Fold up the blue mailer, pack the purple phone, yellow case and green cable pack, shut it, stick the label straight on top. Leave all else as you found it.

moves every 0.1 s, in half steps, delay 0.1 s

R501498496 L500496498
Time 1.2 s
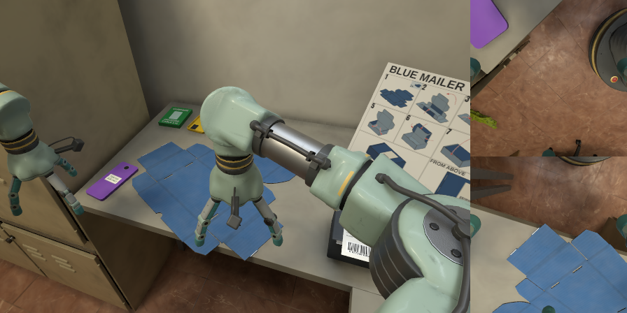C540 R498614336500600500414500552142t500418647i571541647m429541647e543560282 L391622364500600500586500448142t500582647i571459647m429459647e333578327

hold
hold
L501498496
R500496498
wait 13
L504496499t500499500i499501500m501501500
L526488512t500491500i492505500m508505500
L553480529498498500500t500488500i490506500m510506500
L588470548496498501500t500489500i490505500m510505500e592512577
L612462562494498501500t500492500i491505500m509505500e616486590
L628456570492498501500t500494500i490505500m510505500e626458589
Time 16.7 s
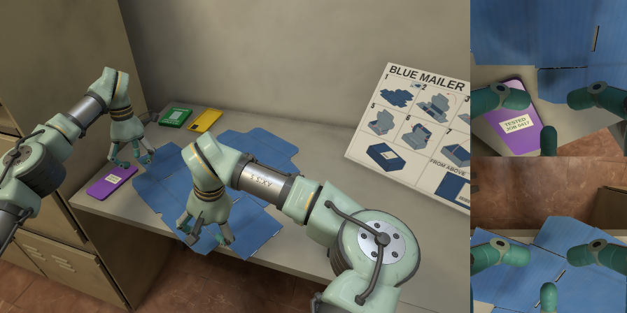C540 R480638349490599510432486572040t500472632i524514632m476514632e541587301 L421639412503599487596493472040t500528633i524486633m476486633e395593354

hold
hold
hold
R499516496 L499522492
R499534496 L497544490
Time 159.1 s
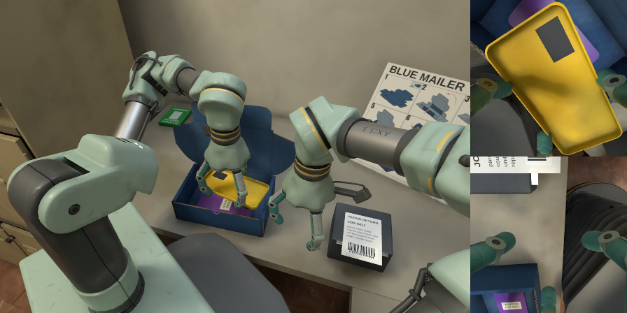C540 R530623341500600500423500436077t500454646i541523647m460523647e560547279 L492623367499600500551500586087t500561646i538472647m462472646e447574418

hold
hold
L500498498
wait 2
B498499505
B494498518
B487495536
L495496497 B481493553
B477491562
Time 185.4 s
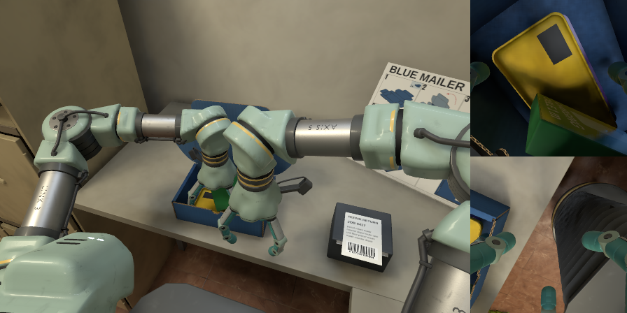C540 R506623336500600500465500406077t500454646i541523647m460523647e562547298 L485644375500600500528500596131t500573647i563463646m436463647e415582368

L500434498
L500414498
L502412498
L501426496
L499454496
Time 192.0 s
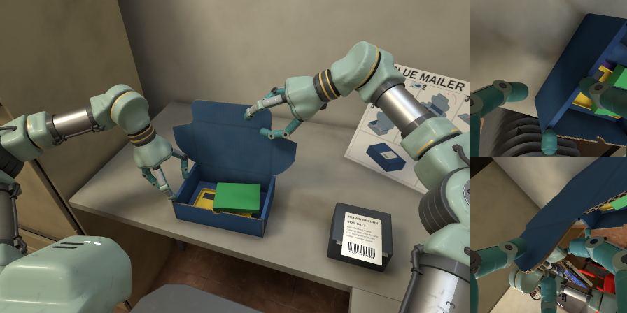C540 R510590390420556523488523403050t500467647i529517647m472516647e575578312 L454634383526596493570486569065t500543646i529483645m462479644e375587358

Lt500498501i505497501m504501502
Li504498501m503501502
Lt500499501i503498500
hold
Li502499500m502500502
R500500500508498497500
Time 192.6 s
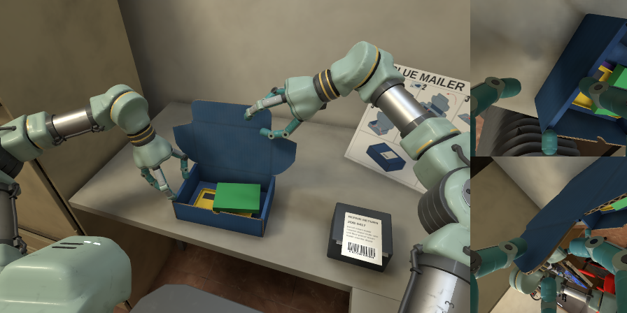C540 R510590390420556523488523403050t500467647i529517647m472516647e574579312 L454634383526596493571485569070t500543646i535479646m461479645e375587358

R496504499519494493500e509498493
R493506497533490489500 Lt500500501
R492510497539486488500
R494510499541486488500
R494510503540486486500
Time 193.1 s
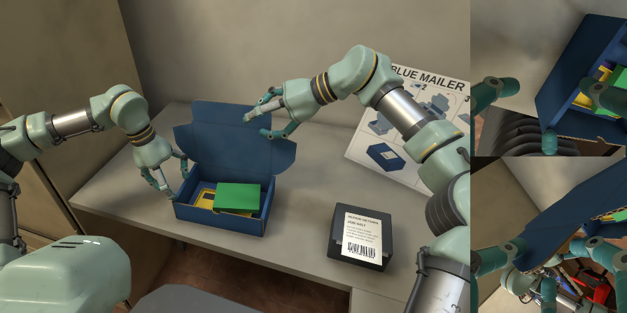C540 R509591390422556529495540409050t500467647i529517647m472516647e578579310 L454634383526596494571485569070t500543646i536479646m461479645e375587358

R497510507540484486500
R502510512538480484500
R506512511534476487500 Li501500500
R507512509529470488500
R507512503525466490500t500501500
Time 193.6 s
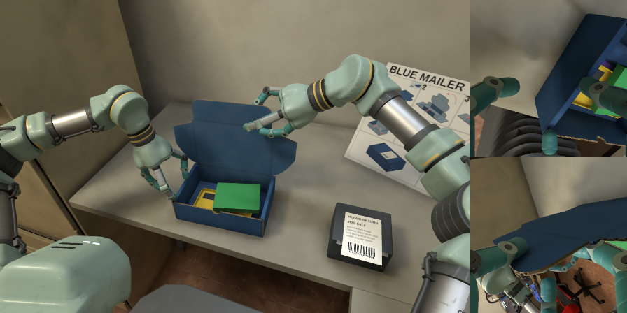C540 R509593391424555533512563423050t500465647i526518646m472516647e579582310 L454634383526596494571485569070t500543646i536479646m461479645e375587358

R506514497523462491500
R503518492525462490500t500504499i506498501
R500526488529464490500t500506499i509499502
R498536484529470490500i513496502
R495544482525476490500t500508498i515497502
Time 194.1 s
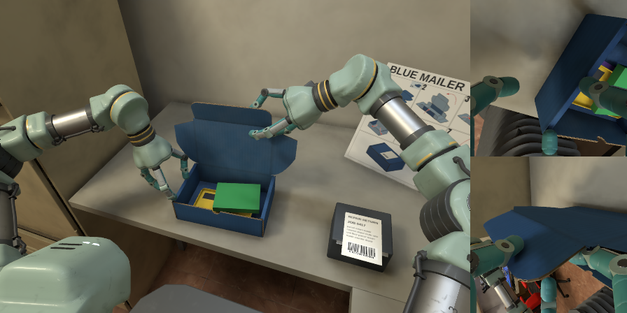C540 R510596390421556525534574442049t500462648i520518645m472516647e578585312 L454634383526596494571485569071t500544646i537479646m461479645e375587358

R494550485517484493500t500509498i515499502
R495554491t500510498i513500501
R498554498496498501500t500510498
R501552506486506504500t500505498i496499499m504498499
R502548514479512505500t500506498i489497497m508495497
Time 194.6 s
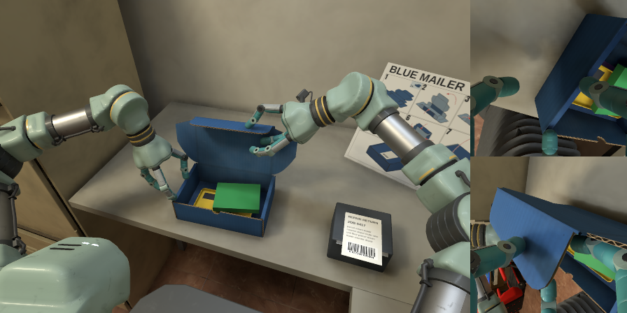C540 R509604387420556524540578452052t500465647i532515647m472516647e581591311 L454634383526596494571485569071t500544646i537479646m461479645e375587358

R505542521477516505500m507496498
R506536527473518506500t500506499
R506530529471518508500
R506524525475516506500i500500501m499500500
R505518518t500505499i502501501m497501501
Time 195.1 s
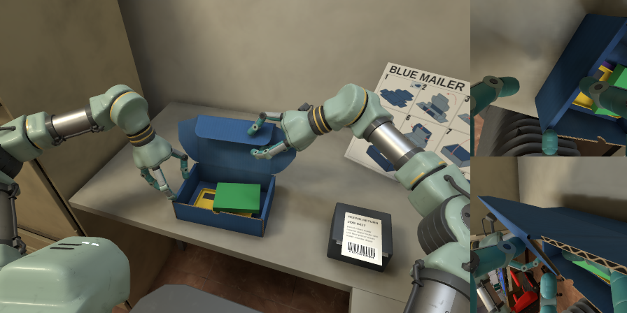C540 R510611392420555523530570436039t500466646i521512644m479512644e579594314 L454634383526596494571485569071t500544646i537479646m461479645e375587358

Ri503502501m496502501
Rt500503500i504502501m496502501
R500506502496502501500t500502500m497502501
Ri503502501
Rm498501501
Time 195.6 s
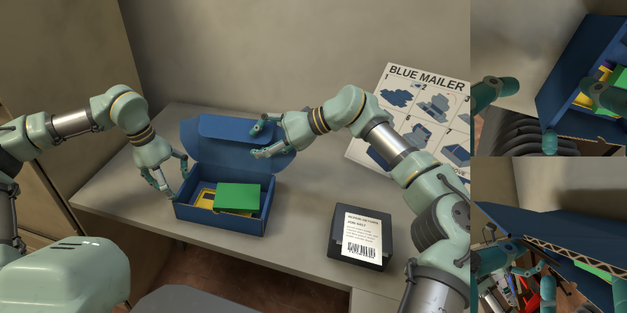C540 R510612393420556523527568432045t500467647i525514646m475514646e578594314 L454634383526596494571485569071t500544646i537479646m461479645e375587358

R502502498t500501500
R508486485490506499500t500499500i503502500m497502500
R514466472482512501500t500499500i504502500m496502500
R522446458476516500500t500490500i512507501m489507500
R531438453472520502500t500487499i513507500m488507500
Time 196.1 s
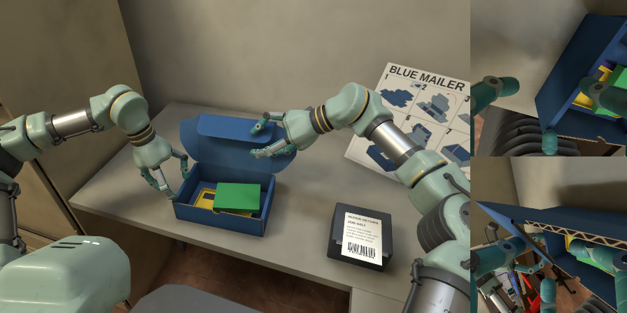C540 R512608389421557523524563426056t500463647i531518646m469518646e581591311 L454634383526596494571485569071t500543646i537479646m461479645e375587358

R548434456472520504500t500487499
R564434466472520504500t500491499i505503500
R569432488478518501500t500498500
R564434511485516496500t500502500
R542442552502514484500t500503501
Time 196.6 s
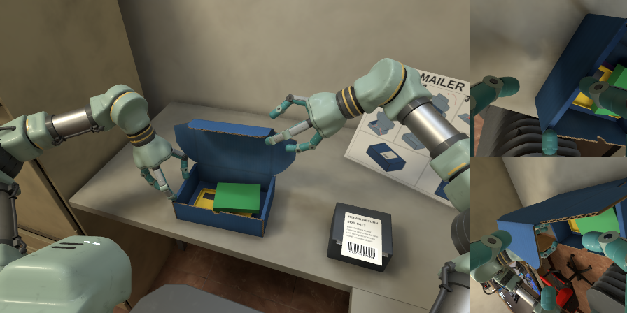C540 R523596384423559524512550414079t500450646i541524647m460523646e584583305 L454634383526596494571485569070t500543646i537479646m461479645e375587358

R519452586514510474500
R500464597520506471500
R494474582517504475500
R495484551512502484500
R500494524507502491500
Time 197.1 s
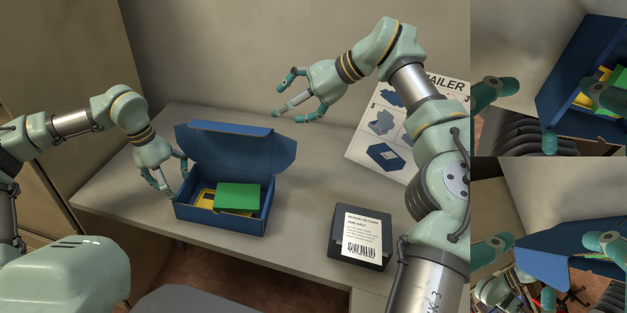C540 R527587400436569533516555418078t500453647i541524647m460523646e565572315 L454634383526596494571485569071t500543646i537479646m461479645e375587358

hold
hold
hold
hold
hold
R484514498496498501500
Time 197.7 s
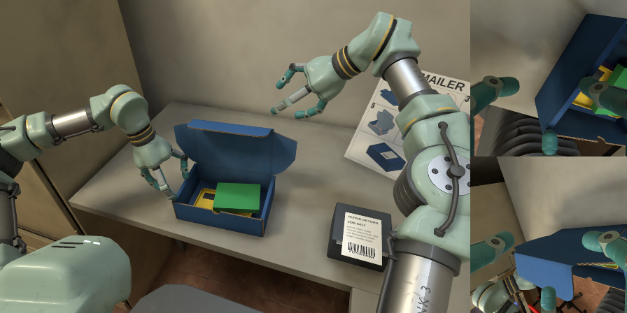C540 R527587401437569535516556419078t500453647i541524647m460523646e565572315 L454634383526596494571485569071t500543646i537479646m461479645e375587358

R467530499494496501500
R460542492485492494500
R467540485482486488500
R476540475485486484500
R484540472493488483500
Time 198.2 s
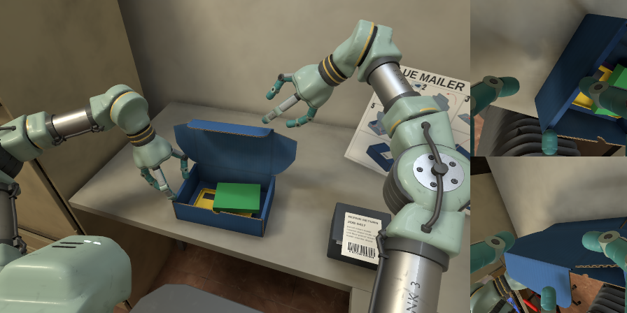C540 R521594399439575525524548415078t500453647i541524647m460523646e561573318 L454634383526596494571485569071t500543646i537479646m461479645e375587358

R489544469496494486500
R494546471495502495500e541508480 L502530498499500508500
R498552474490510501500
R501552478489516508500m501502501
R502538486491514507500
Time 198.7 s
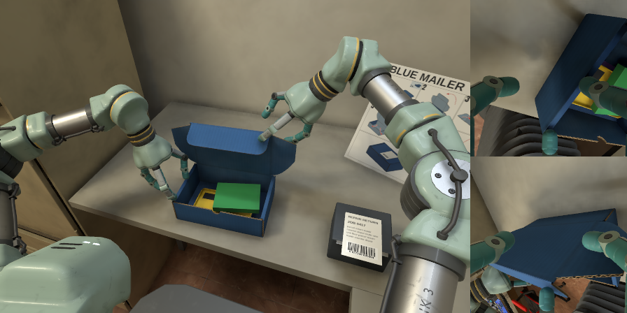C540 R519604393442578522525542413079t500453647i541524647m457522646e569575314 L454634383526596494571485569071t500543646i537479646m461479645e375587358

Rm503503501
hold
Rm504503500
Rm505503500
hold
R502504500496506503500t500508500i496497500m501502500
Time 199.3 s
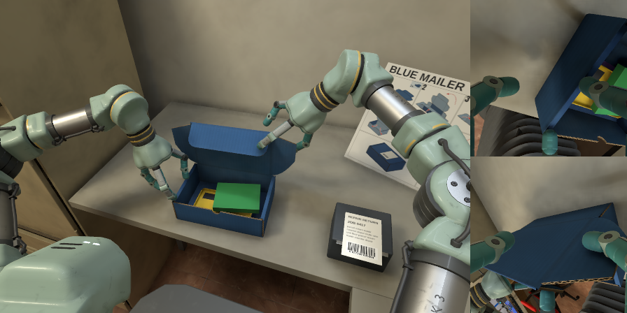C540 R519606392441577522520541411079t500453647i541524647m457523647e572576313 L454634383526596494571485569071t500543646i537479646m461479645e375587358

R503508495489514508500t500510500m500501500
R503512492480524513500t500505500i496497500
R502514490476530516500t500504500i495498500
R500514488472530518500i495498500
R498514488473526522500t500504499i496499499m505498500
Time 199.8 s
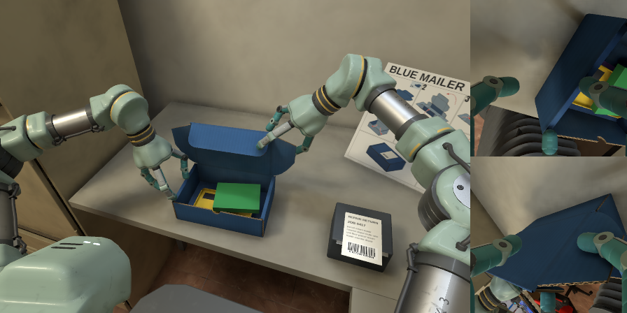C540 R520608390438575522506532405070t500461647i536519647m456525647e575578311 L454634383526596494571485569071t500543646i537479646m461479645e375587358

R494514489474522528500t500505498i493498498m509495499
R491514491475518534500t500506499i493499499m510493499
R489512492475516536500
R486506490477514538500t500503500i493504500m508493499
R486496490483510533500t500504499i492504500m508493499
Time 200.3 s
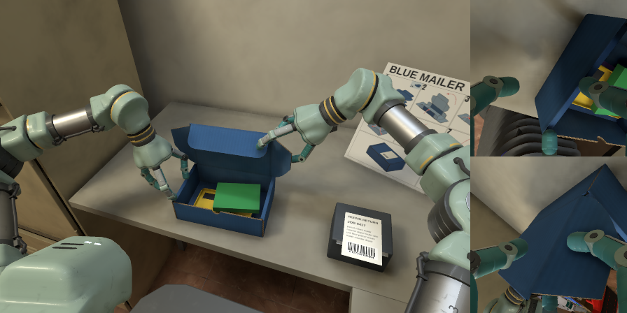C540 R519610388428567519489516402059t500468646i533510644m460525646e579584311 L454634383526596494571485569070t500543646i537479646m461479645e375587358

R490484489492506525500t500494501i501509503m508493500
R494470489499502518500i502510503m507493500
R498464488506500511500i501511502m506493500
R497468490505498507500i498510501m505495500
R491478493505498505500i496507500m505496500
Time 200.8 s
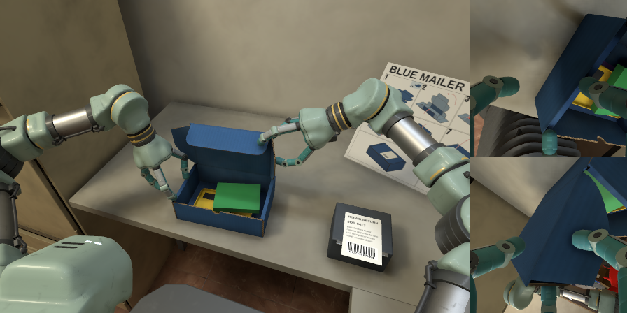C540 R518606386418555519483508402060t500463647i537517647m468518647e583588308 L454634383526596494571485569070t500543646i537479646m461479645e375587358

R483488496505498503500i494506500
R471496498508496501500i493504500m502499500
R462498504514492498500i493502499m501501500
R453500509519486495500i493500499m500502500
R449500514525482494500i494498499m499502500
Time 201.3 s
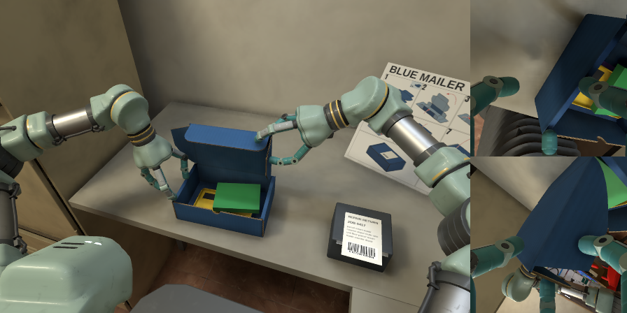C540 R514604385418553519486514402058t500463647i534524647m471515647e582588309 L454634383526596494571485569070t500543646i537479646m461479645e375587358

R450500516531480493500i494498499m499502500
Rt500493500i501501499m492506499
R494500503506498501500m492507499
R523498493488510504500i504502500m492507500
R544498483477516507500i504501500m495504500
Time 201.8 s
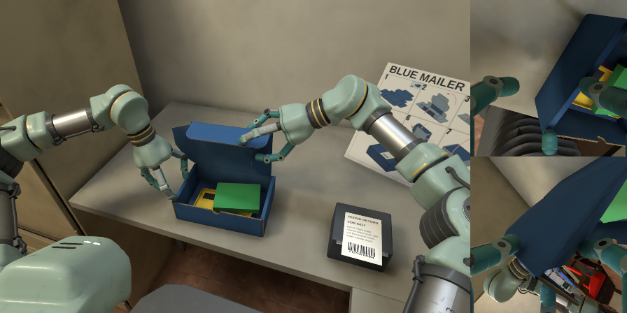C540 R507604387418553519496528404067t500458647i532525646m464520646e579589312 L454634383526596494571485569071t500543646i537479646m461479645e375587358

R560496479475516506500i505497500
R573492477479512505500i505496500m501499500
R580490478486508502500
R572488481i501498500m503498500
R553492486496502501500
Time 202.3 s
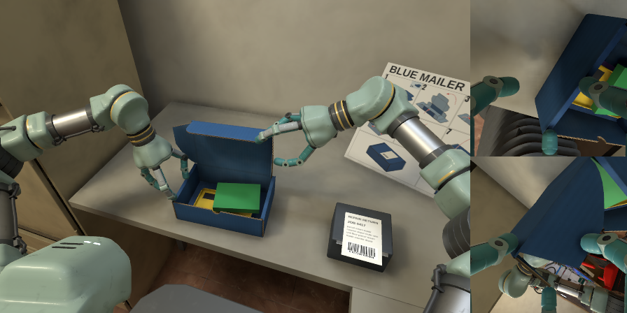C540 R521603383417553519486513402074t500456647i538523646m460523646e586588305 L454634383526596494571485569071t500543646i537479646m461479645e375587358

R529494494
hold
R502498500
hold
hold
hold
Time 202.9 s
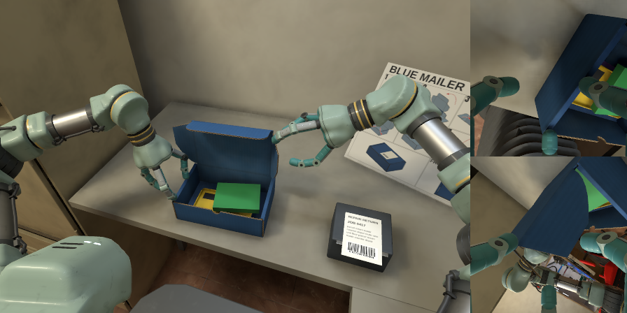C540 R526602381417553519485512402072t500456647i539522646m462522646e588588303 L454634383526596494571485569071t500543646i537479646m461479645e375587358

R507512479504500483500 L500510498
R514526456509498464500 L497488496501498506500t500501500i501499500m501499502
R520544428513494439500e526442444 L478460487514494502500t500502500i503498500m499498502
R516554415513488425500e516428443 L457430482529490492500t500504500i504498500m498498501
R492564418508480418500 L445404500524490474500i503498500
R464572437500474421500 L450394534508492456500m499499500
